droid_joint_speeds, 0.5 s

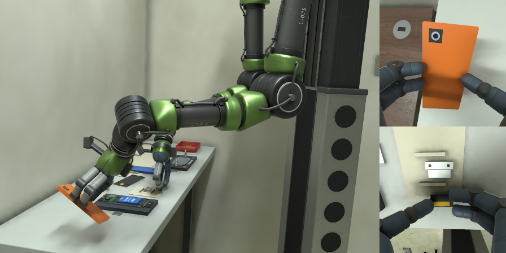R joints -15 -13 91 43 -59 105, 371 -68 16, 2 6 -100, -28 -96 -6, 20, tips 0 -20 130, 12 16 131, -12 18 131. L joints 14 1 87 38 -81 41, 561 260 94, 57 5 -82, -26 -94 -24, 45, tips 0 32 130, 12 -30 130, -12 -30 130. Torso joints 779. Base. Camera 442 1075 410, -13 -98 -17, -99 13 5

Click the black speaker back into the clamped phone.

[-0.34, 0.13, 0.02, -0.11, 0.24, 0.32, 0.96, 0.000, 0.000, 0.000, 0.000, 0.000, 0.000, 0.000, 0.000, 0.000, 0.00, 0.00, -0.01, 0.00, 0.00, 0.00, 0.77, 0.000, 0.000, 0.000, 0.000, 0.000, 0.000, 0.000, 0.000, 0.000, 0.000, 0.000, 0.000, 0.000]
